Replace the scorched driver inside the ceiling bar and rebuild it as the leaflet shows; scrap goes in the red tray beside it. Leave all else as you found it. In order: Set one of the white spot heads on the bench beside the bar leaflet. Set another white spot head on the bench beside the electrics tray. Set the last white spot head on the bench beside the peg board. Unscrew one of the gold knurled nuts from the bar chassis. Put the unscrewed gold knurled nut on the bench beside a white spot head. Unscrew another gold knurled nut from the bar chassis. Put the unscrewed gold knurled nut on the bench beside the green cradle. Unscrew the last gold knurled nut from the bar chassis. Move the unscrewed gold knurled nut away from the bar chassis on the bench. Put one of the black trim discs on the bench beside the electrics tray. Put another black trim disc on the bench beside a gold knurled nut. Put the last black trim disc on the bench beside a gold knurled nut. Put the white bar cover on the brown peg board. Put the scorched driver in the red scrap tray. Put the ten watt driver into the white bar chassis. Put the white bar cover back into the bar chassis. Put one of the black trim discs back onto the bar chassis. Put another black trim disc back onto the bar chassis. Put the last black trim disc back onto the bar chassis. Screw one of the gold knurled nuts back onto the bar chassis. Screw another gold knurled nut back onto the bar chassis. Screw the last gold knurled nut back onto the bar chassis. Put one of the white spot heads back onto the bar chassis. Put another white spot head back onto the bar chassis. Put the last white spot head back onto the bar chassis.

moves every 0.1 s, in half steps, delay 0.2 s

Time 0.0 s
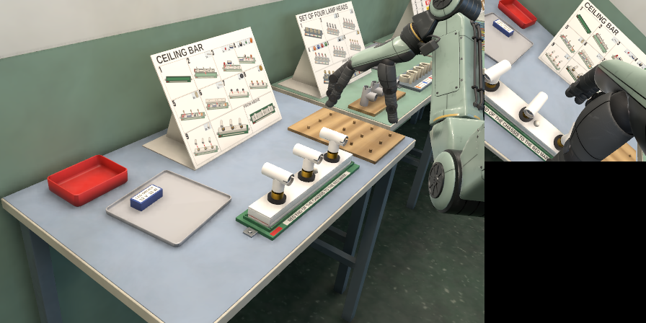C531 R565599480500600500415500552115t519487648i527625649m505626650r484626645e588596401

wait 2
Ri501500500m501500500r500488501
Ri502500500m502500500r500451492
Ri503500500m502500500r502429465
Rm502500500r503439437
Rr503470444
hold
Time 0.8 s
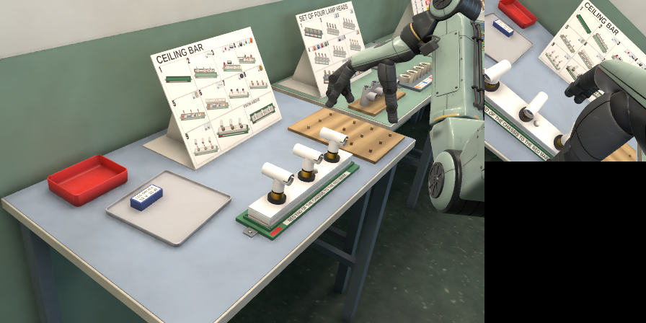C531 R565599480500600500415500552115t519487648i529625649m506626650r483594644e588596401

Rr500500491
Rr500500497
R500494500
R500480500e500482500
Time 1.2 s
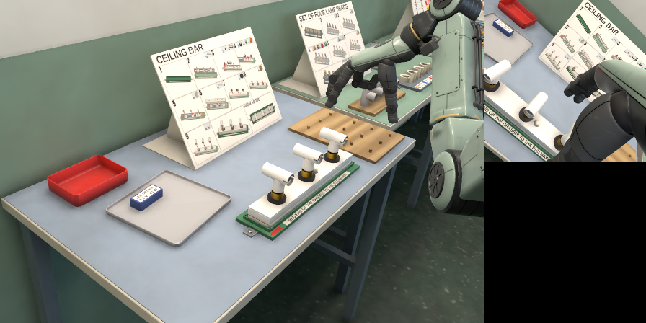C531 R565599480500600500415500552115t519487647i530625649m508626650r486548581e588596401

R500464500e500464500
R500456500e500456500
R501456498e500458500
R499462497e499460497
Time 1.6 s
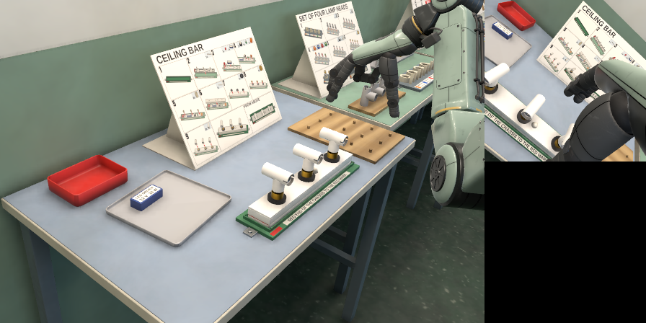C531 R565596480500600500415500552115t519487647i530625649m508626650r486548580e588592402

R500478500e500472496
hold
R500500500
hold
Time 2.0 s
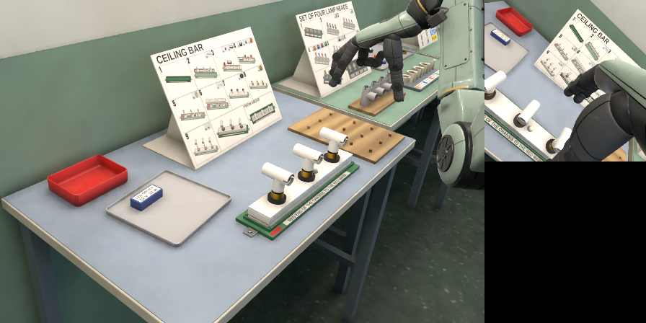C531 R565587480500600500415500552115t519487647i530625649m508626650r486548580e588583401

hold
hold
B503500499
B513500494
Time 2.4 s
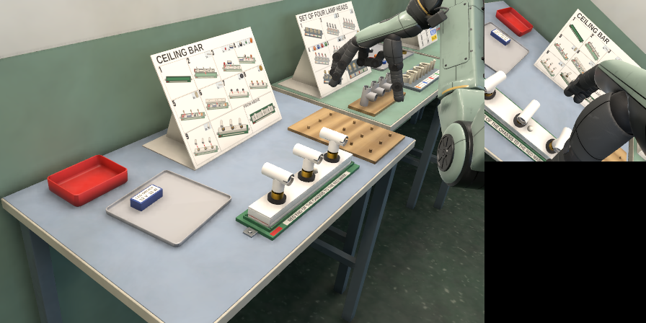C531 R565587480500600500415500552115t519487647i530625649m508626650r486548580e588583401

B527500488
B538499483
B543499481
B542499483
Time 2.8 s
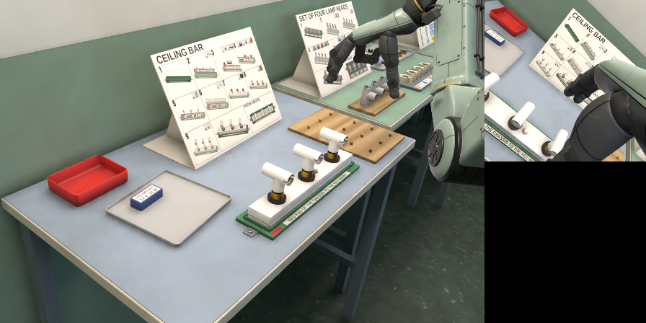C531 R563586484500600501416499554115t519487647i530625649m508626650r486548580e584583405

B533500487
B519500492
hold
hold
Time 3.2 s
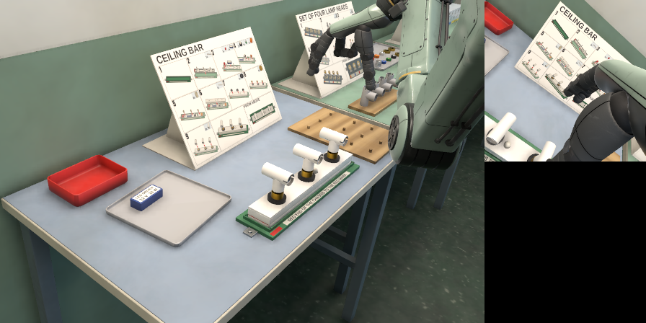C531 R554587496500600500418500558115t519487647i530625649m508626650r486548580e573583415

hold
hold
hold
R497500501
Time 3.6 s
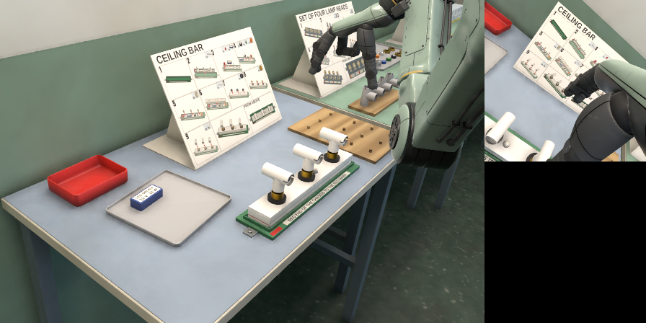C531 R556587495500600500419500558115t519487647i530625649m508626650r486548580e572583416

hold
hold
hold
hold
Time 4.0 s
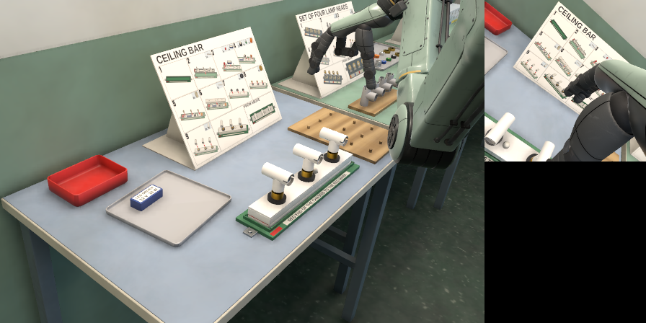C531 R555587496500600500419500558115t519487647i530625649m508626650r486548580e572583416

R483514483500512500500t500503501i500494501m500497500
R469526463500526500500t500506501i500491501m500493500
R459534450500532500500t500509501i500489500m500490500
R456536447500534500500t500511500i500490500m500489500
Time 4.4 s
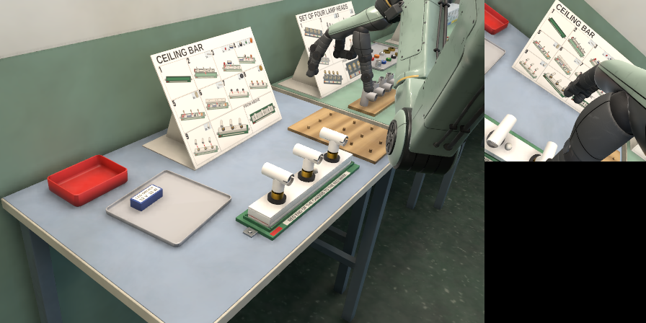C531 R553589493500600500423500563115t520488648i530621650m508624650r486548580e571585414

R455538446500536500500t500511500i500490500m500489500
R456538448500536500500t500511500i500489500m500489500
R456540448498536499500t500511500i500489500m500489500
R456540447500536500500t500511500i500489500m500489500
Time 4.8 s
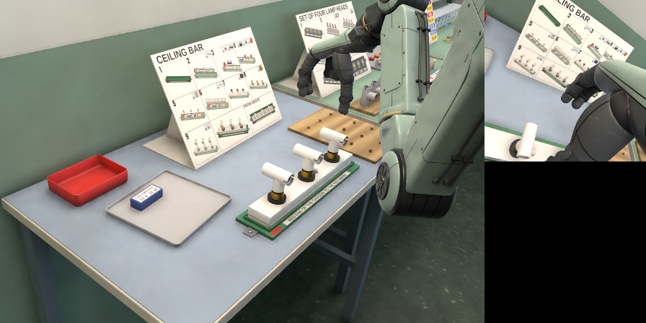C531 R543597482500600500443500582088t520502649i530608650m508611650r486548580e565594396

R455538446500536500500t500511500i500489500m500489500
R455538446500536500500t500510500i500489500m500489500
R456538448500536500500t500510500i500495500m500489500
R457538449500534500500t500509500i500495500m500495500
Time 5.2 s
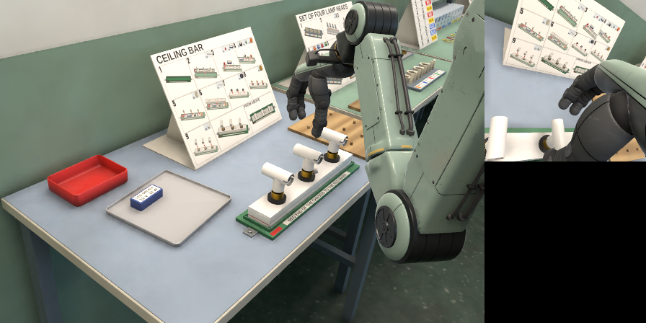C531 R534606470500600500468500595061t520515649i530594650m508597650r486548580e561599377

R461534455500530500500t500502500m500495500
R470526464500524500500t500503500
R483514479500514500500t500503499i500498499
Rt501516497i500492498m500493498r500501497
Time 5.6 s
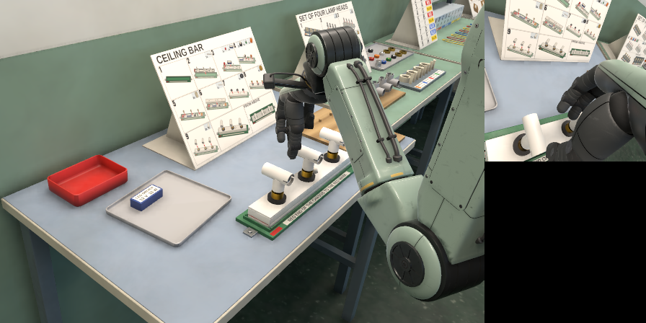C531 R525613459500600500493500600046t520523649i530588650m508588650r486548580e562600363

Rt500501500i501500500m501500500r500501500
Rt500506499i500497500m500496499r500500499
R499502502499504502500t499493501i500504501m500503501r500500502
R497516505499528502500t500496501
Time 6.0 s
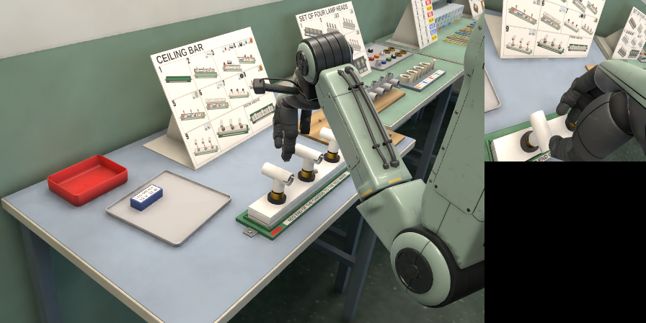C531 R524615458500600500497500600034t520531648i531584649m508584649r486549578e563600361

R498528510500554500500r500500501
R498534510500566500500
R497536507500566500500
R497540505499558497500
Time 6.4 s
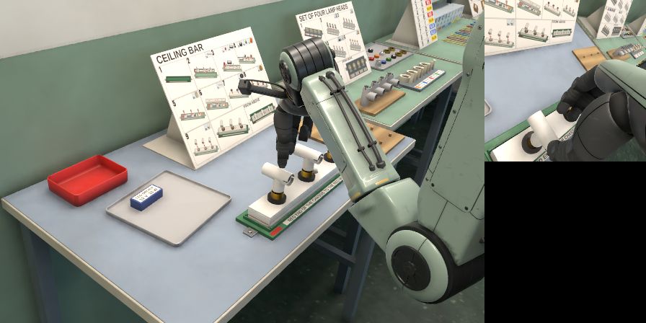C531 R523619459499600500525500597041t520526649i530586650m508586650r486549580e562600363

R499540502499548497500
R500536500500528500500
R500530500
R500518500
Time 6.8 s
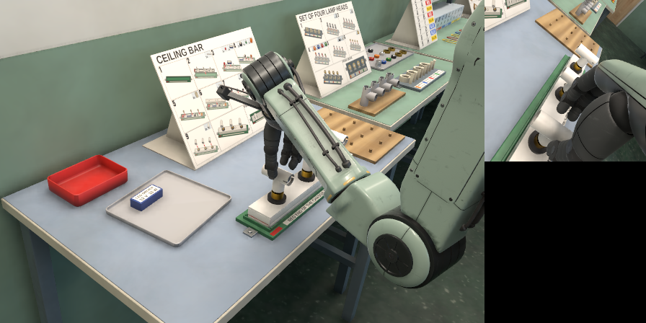C531 R523628460500600500562500579041t520526649i530586650m508586650r486549580e557599369

hold
hold
hold
Rt500505500i500497500m500497500
Rt500506500i500496500m500495500
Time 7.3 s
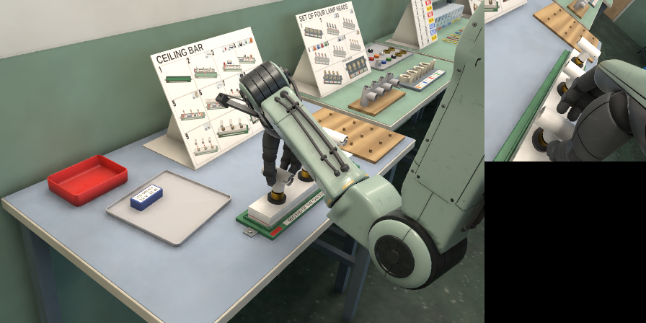C531 R523631460499600500563500578041t520526649i530586650m508586650r486549580e557599368

Rt500506500i500496500
Rt500505500i500496500m500495500
Rt500504500i500496500m500495500
Rt500501500i500496500m500495500
